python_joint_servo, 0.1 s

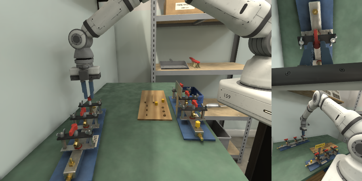R joints 20 55 69 0 56 78, 698 -226 119, 0 0 -100, -99 14 0, 15. Torso joints 601. Base. Camera 643 373 320, -23 -92 -31, -97 25 -3
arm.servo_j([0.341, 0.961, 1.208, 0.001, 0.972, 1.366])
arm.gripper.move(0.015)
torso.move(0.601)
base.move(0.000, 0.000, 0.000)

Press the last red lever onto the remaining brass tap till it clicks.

arm.servo_j([0.341, 0.962, 1.206, 0.000, 0.974, 1.367])
arm.gripper.move(0.030)
